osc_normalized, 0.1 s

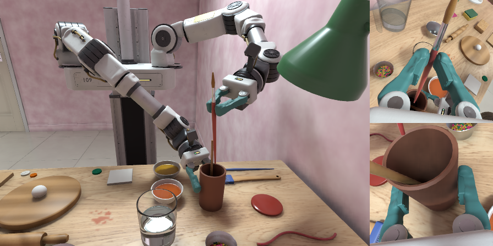R 519 276 57, 82 37 -44, 42 -91 0, 60. L 555 273 264, 54 -76 -37, -79 -61 8, 6. Camera 956 170 380, -93 9 -35, 9 100 1

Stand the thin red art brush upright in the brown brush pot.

[0.000, 0.000, 0.000, 0.000, 0.000, 0.000, -0.40, 0.005, -0.001, -0.050, 0.015, 0.012, -0.001, 0.88]
